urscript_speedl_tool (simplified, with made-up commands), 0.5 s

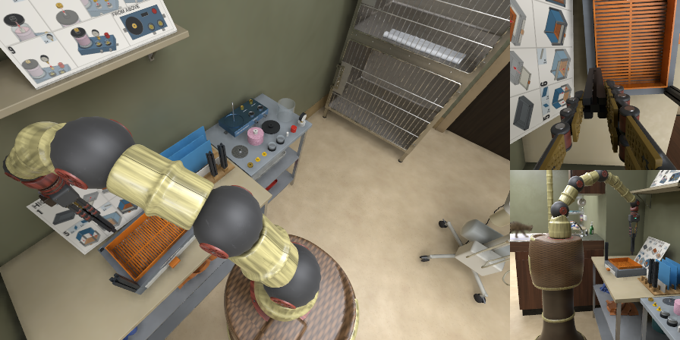R -577 768 357, 0 100 0, 78 0 -63, 25. Base. Camera 1075, 0 82 57, 100 -1 0

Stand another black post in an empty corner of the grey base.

speedl(in_tool([-0.155, -0.018, 0.055, -0.01, -0.01, -0.02]), a=5)
rq_move(255)
set_base([0.000, 0.000, 0.000])
